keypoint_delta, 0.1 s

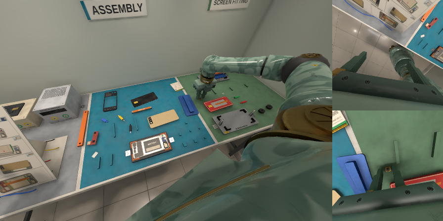R 209 485 498, 0 100 0, 95 0 31, 27. L -443 229 -35, 0 100 1, 83 0 55, 110. Base. Camera 1328, 0 78 63, 100 0 0

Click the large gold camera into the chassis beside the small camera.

R500505499500500500500500501 L500500500 B500500500
